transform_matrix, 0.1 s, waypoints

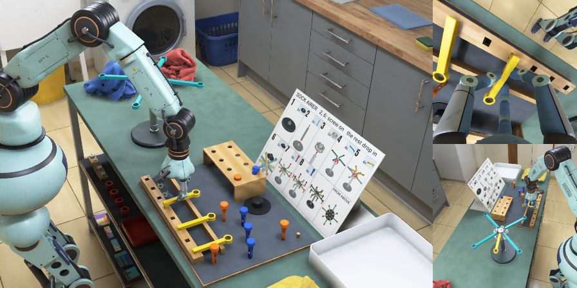R 348 -371 63, -7 0 -100, 1 100 0, 20, tips 0 -16 146, 17 9 147, -16 9 147. Base. Camera -159 -1608 1158, 38 73 -56, 89 -46 0
matrix: -0.998 0.010 -0.068 0.348 0.009 1.000 0.005 -0.371 0.068 0.004 -0.998 0.063; gripper: 0.020; thumb: 0.000 -0.016 0.146; index: 0.017 0.009 0.147; middle: -0.016 0.009 0.147
base: 0.000 0.000 0.000

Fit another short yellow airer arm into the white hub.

matrix: -0.997 0.018 -0.068 0.353 0.018 1.000 0.006 -0.363 0.069 0.004 -0.998 0.091; gripper: 0.005; thumb: 0.000 -0.009 0.143; index: 0.013 0.003 0.144; middle: -0.013 0.003 0.145
base: 0.000 -0.001 0.000
